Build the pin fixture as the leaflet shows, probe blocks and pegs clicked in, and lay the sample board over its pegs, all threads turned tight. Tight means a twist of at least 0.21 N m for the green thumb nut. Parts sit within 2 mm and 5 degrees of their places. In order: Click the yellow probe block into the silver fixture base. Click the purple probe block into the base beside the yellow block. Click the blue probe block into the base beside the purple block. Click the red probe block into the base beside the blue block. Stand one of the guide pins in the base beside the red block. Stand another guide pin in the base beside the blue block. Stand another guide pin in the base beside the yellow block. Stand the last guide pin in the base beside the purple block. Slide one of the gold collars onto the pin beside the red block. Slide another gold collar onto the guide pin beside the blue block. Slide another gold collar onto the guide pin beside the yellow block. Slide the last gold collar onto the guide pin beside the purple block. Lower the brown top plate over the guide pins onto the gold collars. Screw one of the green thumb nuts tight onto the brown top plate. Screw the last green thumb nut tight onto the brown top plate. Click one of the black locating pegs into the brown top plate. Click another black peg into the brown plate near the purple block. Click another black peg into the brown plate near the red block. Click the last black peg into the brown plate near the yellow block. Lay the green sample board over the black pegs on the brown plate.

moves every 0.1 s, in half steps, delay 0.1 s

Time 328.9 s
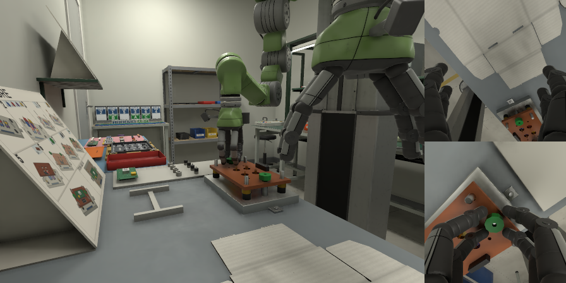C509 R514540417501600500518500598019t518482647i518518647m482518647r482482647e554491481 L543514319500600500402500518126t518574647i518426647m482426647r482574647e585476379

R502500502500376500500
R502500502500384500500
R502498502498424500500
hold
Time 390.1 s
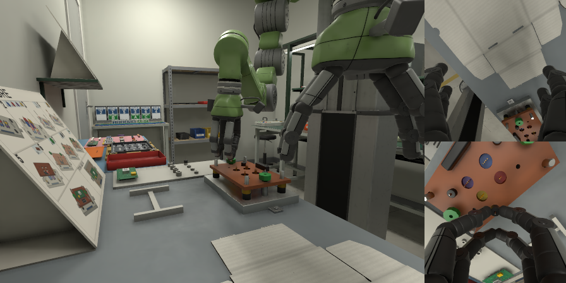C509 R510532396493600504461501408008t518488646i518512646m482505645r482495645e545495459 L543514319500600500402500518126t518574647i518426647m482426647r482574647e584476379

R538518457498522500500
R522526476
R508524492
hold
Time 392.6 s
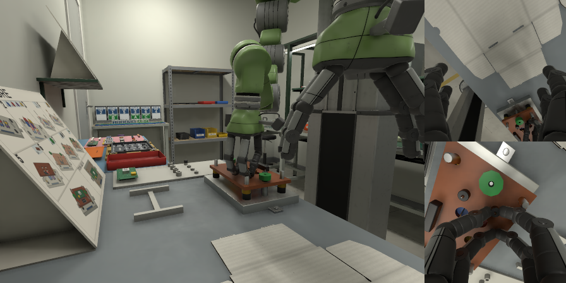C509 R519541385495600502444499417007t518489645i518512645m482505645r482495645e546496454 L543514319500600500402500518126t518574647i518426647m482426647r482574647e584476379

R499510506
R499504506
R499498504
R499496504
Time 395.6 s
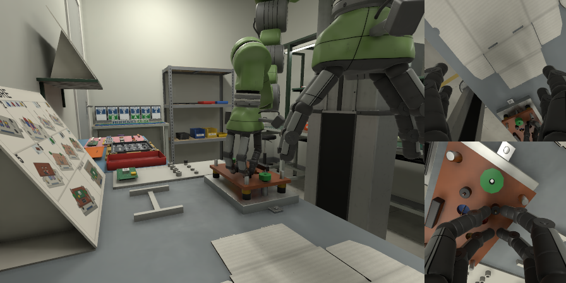C509 R518539386494600504443500418012t518487647i518515647m482508646r482492646e546496454 L543514319500600500402500518126t518574647i518426647m482426647r482574647e584476379

Rt500507497i500490496m500493496r500507496
Rt500512495i500483493m500486492r500514492
Rt500514494i500480491m500482490r500518490
R502500502
R502504502
R502508502
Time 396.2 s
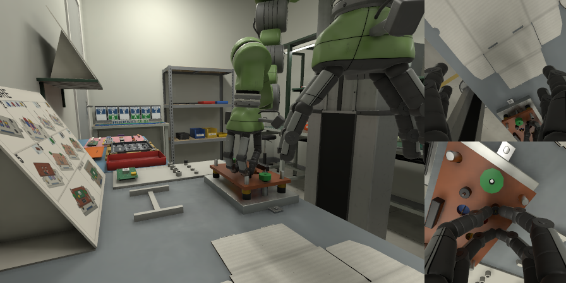C509 R518539386494600504443500418007t518489646i518512646m482506645r482495645e546496454 L543514319500600500402500518126t518574647i518426647m482426647r482574647e584476379

R502510502
R502510502
hold
hold
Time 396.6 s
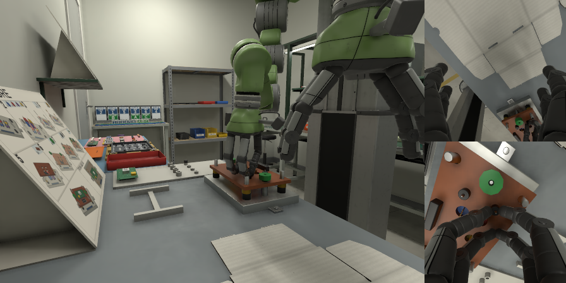C509 R518540385494600503444500417007t518489646i518512646m482506645r482495645e546496454 L543514319500600500402500518126t518574647i518426647m482426647r482574647e584476379

R501506504
R501506506
hold
hold
hold
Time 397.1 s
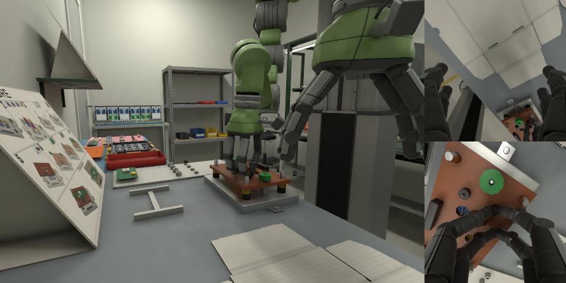C509 R518540386494600503444499417008t518489646i518513646m482506645r482495645e546496454 L543514319500600500402500518126t518574647i518426647m482426647r482574647e584476379

R501504504t500506497i500490496m500491496r500509496
R501504504502502500500t500499500i500499500m500499500r500501500
R501502504i500501500m500501500r500499500
R501502504500500500500t500499500i500501500m500501500r500499500
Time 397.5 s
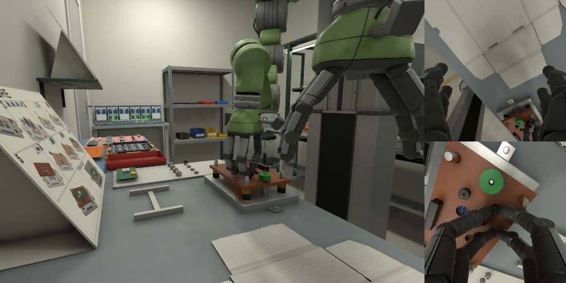C509 R518540386494600504443500418010t518488646i518513646m482507646r482494646e546496454 L543514319500600500402500518126t518574647i518426647m482426647r482574647e584476379

Rt500498500i500502500m500502499r500498499
Rt500497500i500502500m500502500r500498500
Rt500497500i500503500m500502500r500498500
R501496504t500497500i500503500
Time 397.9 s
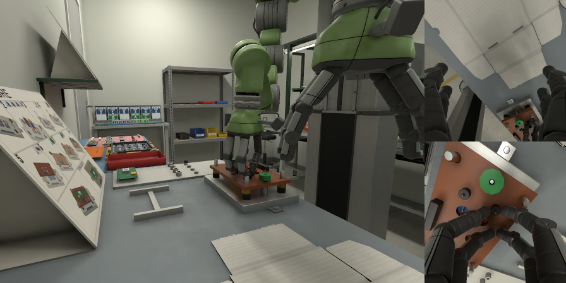C509 R518540386495600503443500418014t518485646i518516646m482509645r482491646e546496455 L543514319500600500402500518126t518574647i518426647m482426647r482574647e584476379

R501480504
R498462508t500499500i500501500m500502500r500498500
R484456527500498500500t500501500i500499500m500505500r500495500
R471464549500494500500i500498501m500505501r500494501
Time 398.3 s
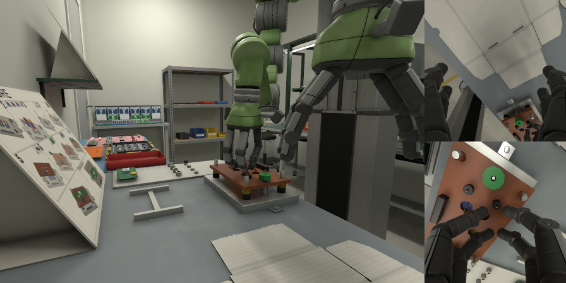C509 R518535387494600503443499418019t518483646i518518646m482510646r482490646e546496454 L543514319500600500402500518126t518574647i518426647m482426647r482574647e584476379

R465478554502482500500m500504501
R465492554502470500500t500500501m500503501
R457504564502462500500
R445510580500462500500r500499500
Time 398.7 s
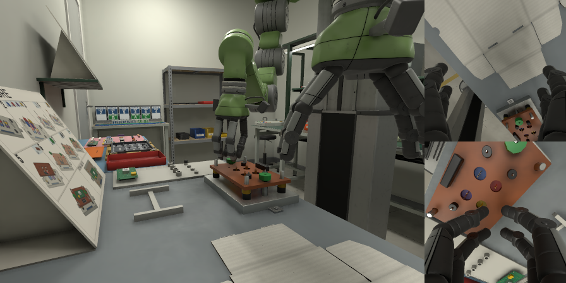C509 R509532400494600502460500408016t518484647i518516647m482515647r482485647e545497463 L543514319500600500402500518126t518574647i518426647m482426647r482574647e584476379

R439512591500462500500
R438512595502464502500
R440512595502464502500
R440512593502462500500
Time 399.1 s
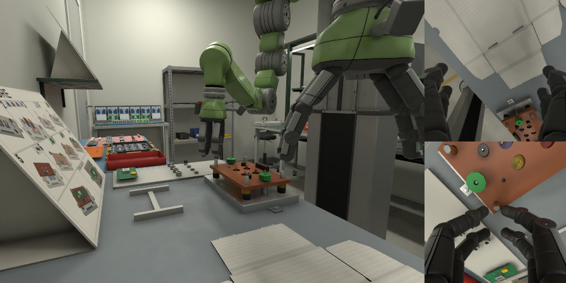C509 R498534416493600501482499402016t518484647i518516647m482516647r482484647e546499471 L543514319500600500402500518126t518574647i518426647m482426647r482574647e584476379

R440512593502462500500
R440512593502464502500
R440512593500464502500
R443512590500462500500
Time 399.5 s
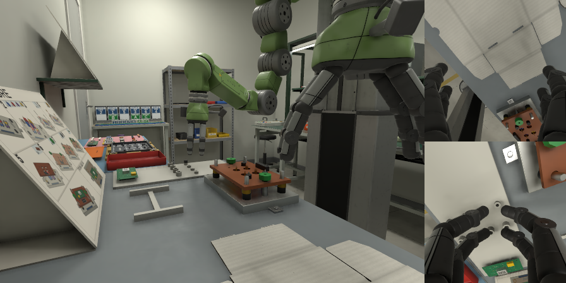C509 R484537437493600498512499401016t518484647i518516647m482516647r482484647e547500480 L543514319500600500402500518126t518574647i518426647m482426647r482574647e584476379

R451512579502462500500
R459510565502464502500
R465514556502472502500
R469518548502482502500
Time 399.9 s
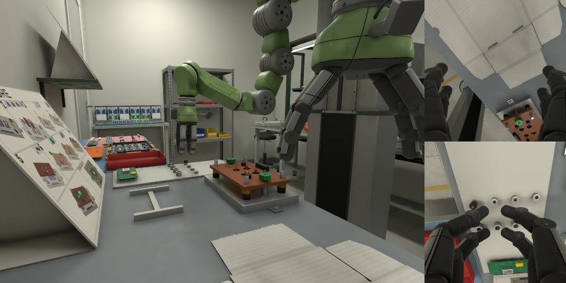C509 R475539450494600497534499406016t518484647i518516647m482516647r482484647e546499482 L543514319500600500402500518126t518574647i518426647m482426647r482574647e584476379

R477524538
R486528526
R495518515
hold
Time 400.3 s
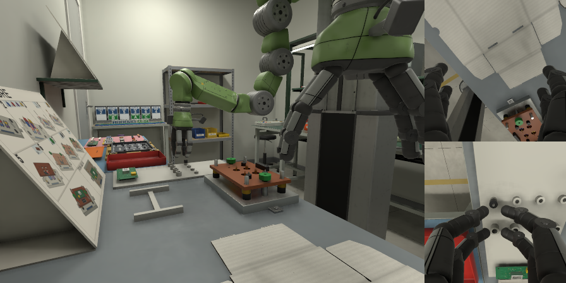C509 R471545457494600497539500408016t518484647i518516647m482516647r482484647e546500483 L543514319500600500402500518126t518574647i518426647m482426647r482574647e584476379

hold
R502500500
Re500482500
hold
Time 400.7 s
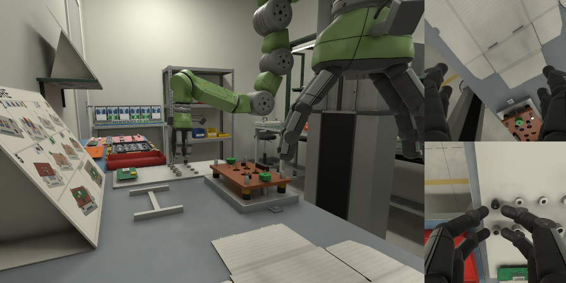C509 R471545457493600497539500408016t518484647i518516647m482516647r482484647e546500483 L543514319500600500402500518126t518574647i518426647m482426647r482574647e584476379

hold
hold
R502508500t500498500i500502500m500502500r500498500
R502516500t500496500i500504500m500504500r500496500
R502522500
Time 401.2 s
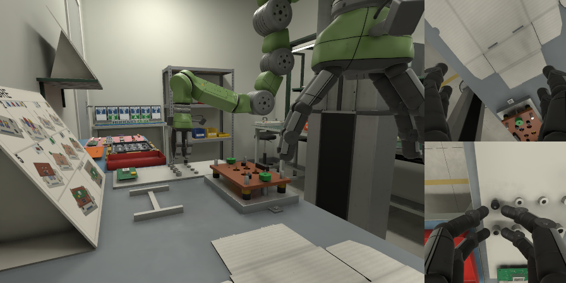C509 R471546457493600497539500408016t518484647i518516647m482516647r482484647e546500484 L543514319500600500402500518126t518574647i518426647m482426647r482574647e584476379

R502520500m500502500r500498500
R502512500
hold
R502500502
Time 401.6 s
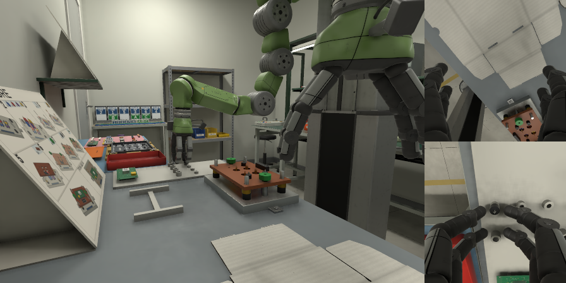C509 R471549457494600497539500408024t518480647i518520647m482519647r482481647e547500484 L543514319500600500402500518126t518574647i518426647m482426647r482574647e584476379

hold
hold
hold
hold
R502500502
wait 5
Rt500506500i500494500m500495500r500505500
hold
Rt500506500i500494500m500495500r500505500
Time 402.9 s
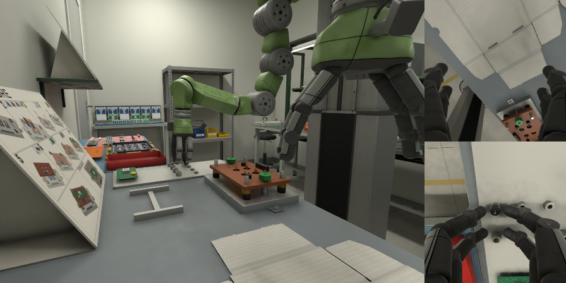C509 R471550457493600497539500408021t518481647i518519647m482519647r482481647e547500484 L543514319500600500402500518126t518574647i518426647m482426647r482574647e584476379

Rt500506500i500494500m500495500r500505500
Rt500506500i500494500m500495500r500505500
Rt500500499i500499499m500495500r500505500
Rm500494500r500505500
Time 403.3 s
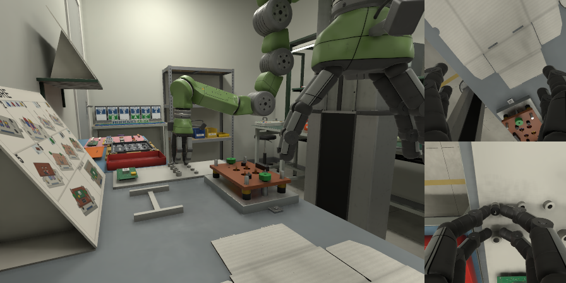C509 R471550457493600497539500408011t518487648i518514648m482512647r482488647e547500484 L543514319500600500402500518126t518574647i518426647m482426647r482574647e584476379

Rt500500499m500494500r500505500
R502500500m500495500r500505500
Rt500507497i500489496m500492496r500508496
Rt500514494i500480491m500484490r500516490
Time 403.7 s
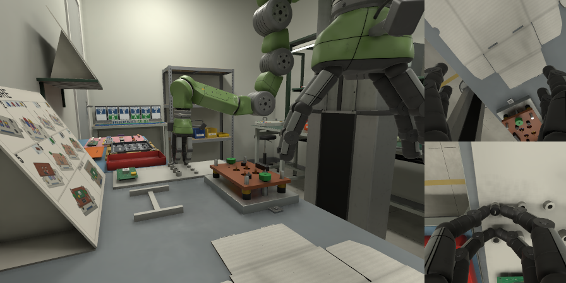C509 R471550457493600497539500408012t518486647i518514647m482507647r482493647e547500484 L543514319500600500402500518126t518574647i518426647m482426647r482574647e584476379

Rt500518491i500474487m500478486r500522486
R502494502t500517492
R502484502
R505474497
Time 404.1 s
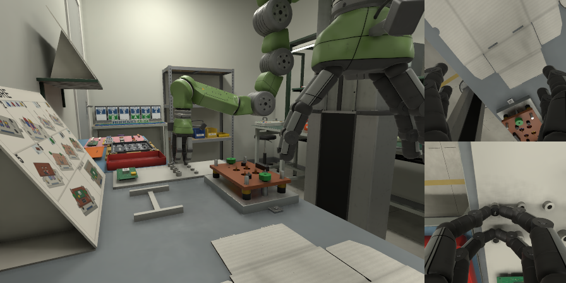C509 R471549457493600497539500408008t518488646i518512646m482505645r482495645e547500484 L543514319500600500402500518126t518574647i518426647m482426647r482574647e584476379

R508466490
R518464475500492500500
R530466458500480500500
R547472437500466498500
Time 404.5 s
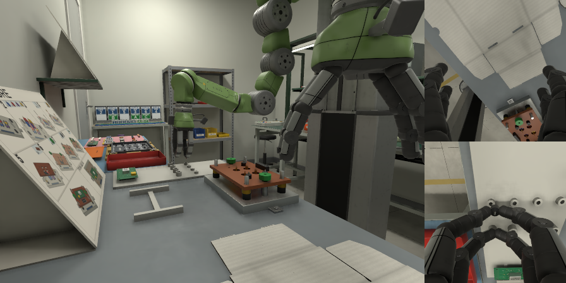C509 R473543453493600497542500409008t518488646i518512646m482505645r482495645e547499483 L543514319500600500402500518126t518574647i518426647m482426647r482574647e584476379

R559476419500452500500
R568478409500444500500
R573480404498444498500
R573480402498446498500
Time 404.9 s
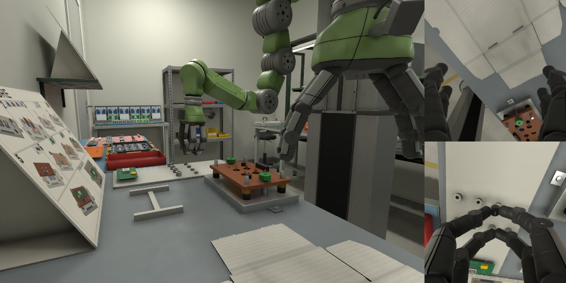C509 R486538436494600496570501429008t518488646i518512646m482505645r482495645e549498481 L543514319500600500402500518126t518574647i518426647m482426647r482574647e584476379

R573480404498448500500
R572480408498444500500
R571482411498440498500
R563490420498446498500
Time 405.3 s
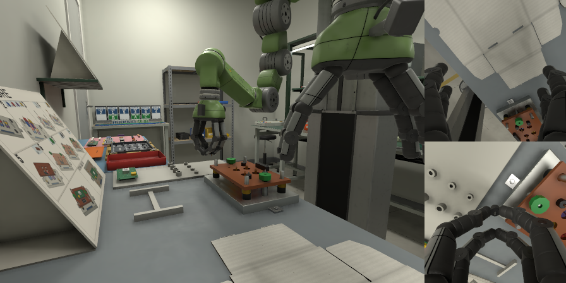C509 R499534419496600494590501456008t518488646i518512646m482505645r482495645e549497478 L543514319500600500402500518126t518574647i518426647m482426647r482574647e584476379

R555500430498462500500
R540512452498480500500
R522522474
R508522490498498498500
